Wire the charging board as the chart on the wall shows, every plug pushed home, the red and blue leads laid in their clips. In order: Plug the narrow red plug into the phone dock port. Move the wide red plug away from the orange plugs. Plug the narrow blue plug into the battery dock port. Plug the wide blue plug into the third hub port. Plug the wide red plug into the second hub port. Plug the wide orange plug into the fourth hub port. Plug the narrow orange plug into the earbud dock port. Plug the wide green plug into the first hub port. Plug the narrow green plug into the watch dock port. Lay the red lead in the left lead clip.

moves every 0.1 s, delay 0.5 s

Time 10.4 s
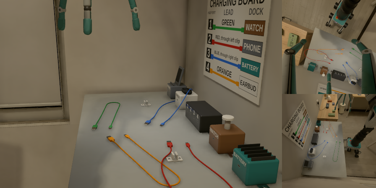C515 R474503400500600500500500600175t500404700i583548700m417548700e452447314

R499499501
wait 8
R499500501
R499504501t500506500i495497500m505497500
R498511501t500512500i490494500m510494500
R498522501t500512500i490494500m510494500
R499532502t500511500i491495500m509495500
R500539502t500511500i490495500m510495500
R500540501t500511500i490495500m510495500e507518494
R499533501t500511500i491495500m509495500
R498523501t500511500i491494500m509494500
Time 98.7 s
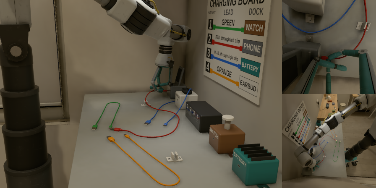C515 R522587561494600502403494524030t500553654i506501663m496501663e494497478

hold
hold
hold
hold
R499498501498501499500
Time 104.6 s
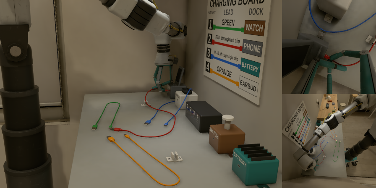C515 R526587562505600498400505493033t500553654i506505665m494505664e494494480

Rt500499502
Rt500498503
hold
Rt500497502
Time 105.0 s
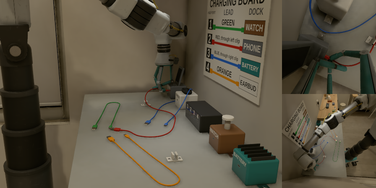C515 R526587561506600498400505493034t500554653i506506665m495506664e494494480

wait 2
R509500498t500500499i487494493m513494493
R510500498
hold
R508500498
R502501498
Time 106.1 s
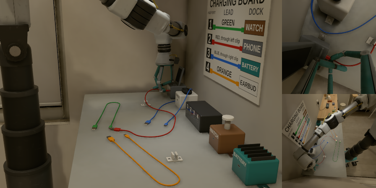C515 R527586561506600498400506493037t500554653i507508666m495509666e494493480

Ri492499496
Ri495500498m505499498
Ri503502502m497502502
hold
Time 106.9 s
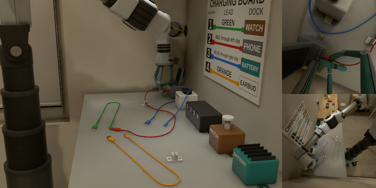C515 R526586561505600498400505493034t500553654i507505666m494506666e495494480

Ri504502502m496501502
Ri504501502m496501502
Ri504501502m496501502
Ri504502502m496501502
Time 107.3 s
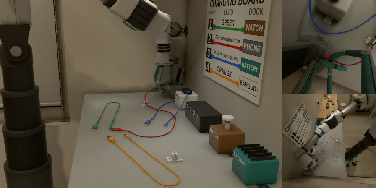C515 R526586561505600498400505493040t500553654i511508668m490509668e495494480

Ri504502502m496502502
Ri504502502m496502502
Ri504502502m496502502
Ri504502501m496502501
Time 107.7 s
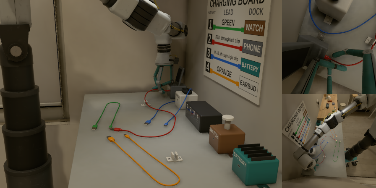C515 R526586561505600498400505493046t500553654i516510671m486510671e495494480

R498499499t500484507i505503494m493503494
R494495499t500450515i499499494m499499494
R489488498t500435513i494497495m505497495
R481478497i491495499m508495499
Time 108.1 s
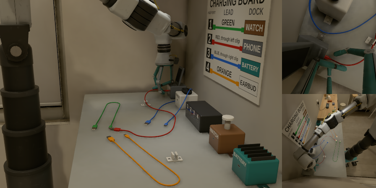C515 R526586561505600498400505493053t500553654i520512673m481512673e495494480

R479468495t500483502i499499499m501500499
R480466496t500488501i495497500m506496500
R479473496t500495500m505497500
R485484498t500494500i495497500
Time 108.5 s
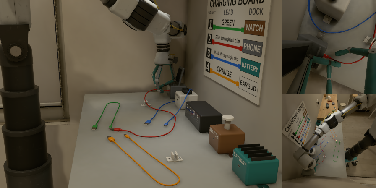C515 R524585561505600498400505493038t500523663i523513668m477513668e495494479

hold
hold
hold
hold
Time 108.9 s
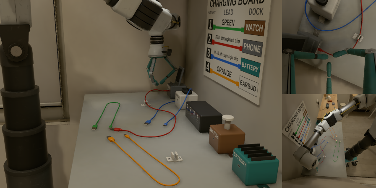C515 R518576560506600498400506494021t500488668i516509667m483510668e498493474

R496498498501496499500
R494497494501491497500
R489496487502482495500
R484494481502474493500
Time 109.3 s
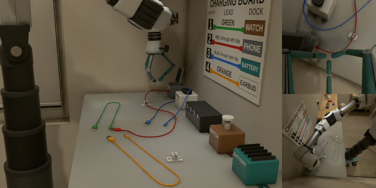C515 R515574559505600497400505494017t500485668i513507667m487507668e499493473

R480494476503468492500e511504459
R478493473504465492500
R478494470505464493500
R478494468505463494500
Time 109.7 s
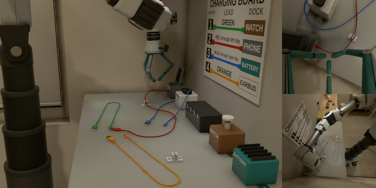C515 R514573558507600499401507487017t500485668i513507667m487507668e499493471

R479495464504463496500
R480497460503463498500
R481498456501463500500
R482500452500463500500
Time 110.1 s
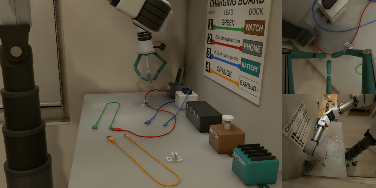C515 R509571551515599507413517453017t500485668i513507667m487507668e503494459

R483500449498463501500
R483501447497462501500
R484500446497462501500
R483501446497462501500
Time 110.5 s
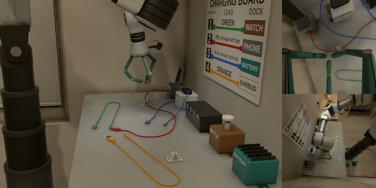C515 R502570539514597519443524422017t500485668i513507667m487507668e506492440

R483501446497463500500
R483502446496462500500
R483501446497462500500
R484502446497462500500
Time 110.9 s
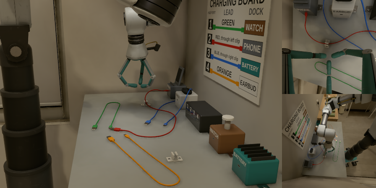C515 R496570521505598522482522404017t500485668i513507667m487507668e507488421

R484501445497462499500
R483501446497462498500
R483502446497462498500
R483504447497463498500e482482465
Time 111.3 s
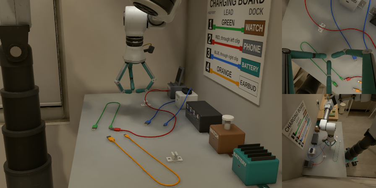C515 R490571502496598518525519405017t500485668i513507667m487507668e504482405

R485511450497466498500e483484469
R487517457498471498500
R491520472499480499500
R495518487
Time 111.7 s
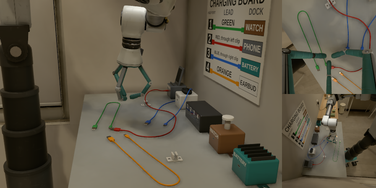C515 R484572483490599512565516425017t500485668i513507667m487507668e499477391

R498511497
hold
hold
hold
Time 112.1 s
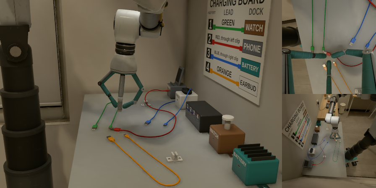C515 R480576466489599506588512455017t500485668i513507667m487507668e494472380

Rt500507506
hold
Rt500507506
Rt500507505
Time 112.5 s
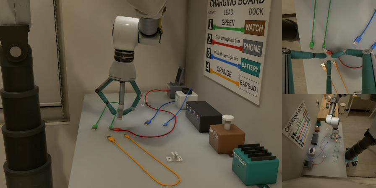C515 R479580464489599505591512460017t500485668i513507667m487507668e492472379

Rt500507505
Rt500507505
Rt500510502
Rt500512499
Rt500514496
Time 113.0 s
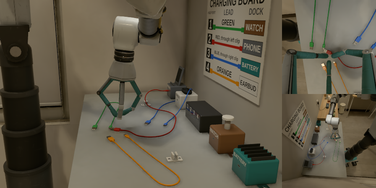C515 R479580464489599505591512460012t500492674i513507667m487507668e492472379

Rt500515495
Rt500514494
Rt500514494
Rt500514493
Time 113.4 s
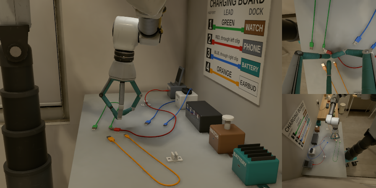C515 R479580464489599505591512460008t500501680i513507667m487507668e492472379

Rt500514493
R499501501t500513492
R499504501t500513491
R499508500t500513491
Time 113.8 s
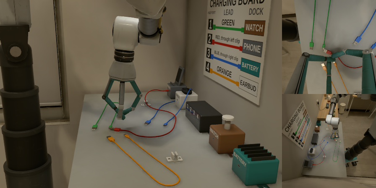C515 R479580464489599505591512460020t500520674i513507667m487507668e492472379

R499511500t500511492
R500514500499500500500
R500516500
R501516500
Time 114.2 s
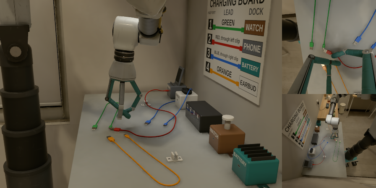C515 R479580464489599505591512460032t500538665i513507667m487507668e492472379

R500516500
R499515500
R498513500
R499510500
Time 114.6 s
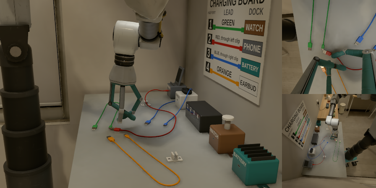C515 R479584464489599505591512460042t500553655i513507667m487507668e493474380

R499507501
hold
hold
hold
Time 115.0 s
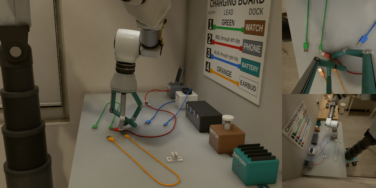C515 R480590464489599504591512460042t500553654i513507667m487507668e493477382

R499499500i491495505m509495505
hold
Ri484491489m509495505
Ri483491488m512494499
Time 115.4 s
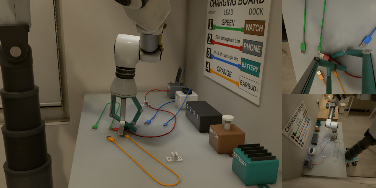C515 R480593464489599504591512460042t500553654i513507667m487507668e493478383

Rm517491488
Ri485496492m517494489
Rm516497490
Ri485500492m514499493
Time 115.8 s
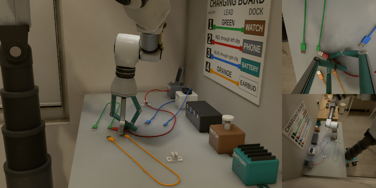C515 R480592464489599504591512460033t500553654i507503671m493503671e493478383

hold
hold
R499493501
R499486500
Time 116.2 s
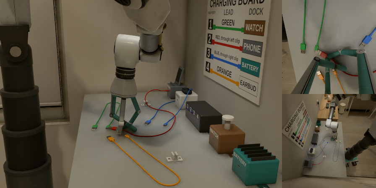C515 R480593463489599504591512460031t500553654i506497668m495497668e493478383

R498472498500499500500
R496462494500496500500
R493456484500488500500
R490456474500480500500
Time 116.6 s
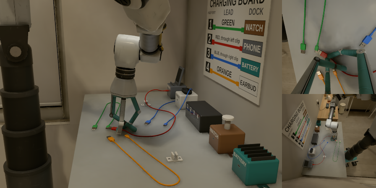C515 R480593463489599504591512460031t500553654i506498668m495497668e493478383

R487458463500472500500
R485460456499467500500
R485465452499463500500
R486470451499460500500
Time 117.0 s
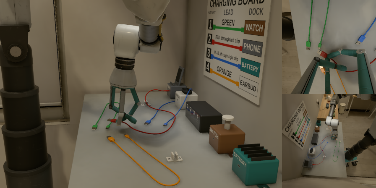C515 R479584462489599504592512462031t500553654i506498668m495497668e492475380

R489479451499459500500
R492487452499459500500
R495497453499459500500
R496506454499460500500
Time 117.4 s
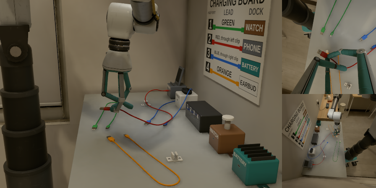C515 R475570449488599501599512494031t500553654i506498668m495497668e485465369

R499521457499465500500
R501536462499471500500
R503548469499479500500
R504553476499485500500
